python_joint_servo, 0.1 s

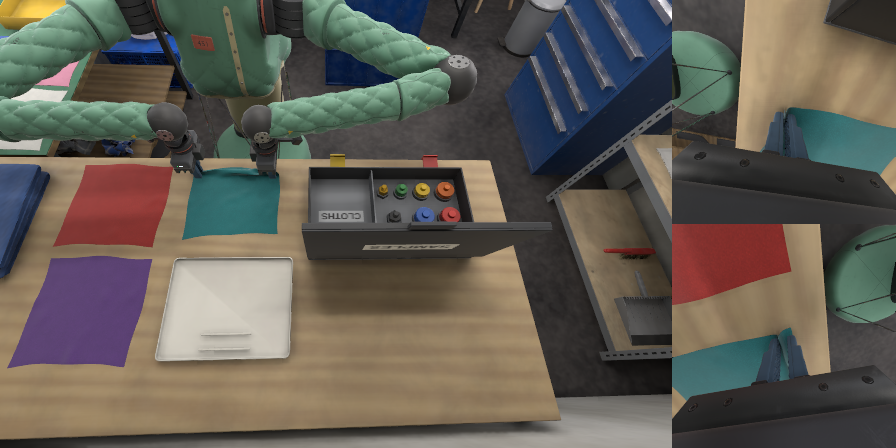R joints 95 38 -93 130 92 -87 2, 543 -45 13, 0 0 -100, -100 0 0, 11. L joints 99 54 -98 134 93 -86 -10, 546 176 13, 0 0 -100, 100 0 0, 5. Torso joints 441. Base. Camera 1092 320 825, -42 5 -91, 2 100 4
right.servo_j([1.658, 0.660, -1.628, 2.276, 1.611, -1.525, 0.043])
right.gripper.move(0.011)
left.servo_j([1.721, 0.944, -1.702, 2.346, 1.619, -1.503, -0.171])
left.gripper.move(0.005)
torso.move(0.441)
base.move(0.000, 0.000, 0.000)

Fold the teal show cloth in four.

right.servo_j([1.656, 0.661, -1.630, 2.276, 1.608, -1.525, 0.041])
right.gripper.move(0.006)
left.servo_j([1.719, 0.946, -1.702, 2.348, 1.616, -1.499, -0.173])
left.gripper.move(0.002)
